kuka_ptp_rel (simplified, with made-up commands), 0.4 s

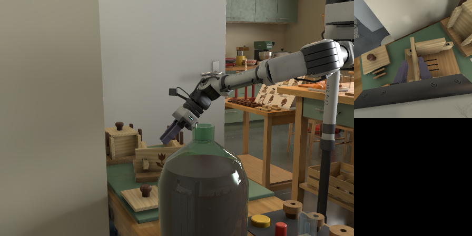R joints -37 91 106 108 138 57 -77, 842 -166 138, 67 -16 -72, -24 -97 0, 28. Torso joints 642. Base. Camera 1323 931 432, -43 -89 -18, -90 43 -1

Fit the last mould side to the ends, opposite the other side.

PTP_REL {A1 0.23, A2 1.30, A3 -3.81, A4 4.23, A5 -1.69, A6 15.04, A7 -11.86}
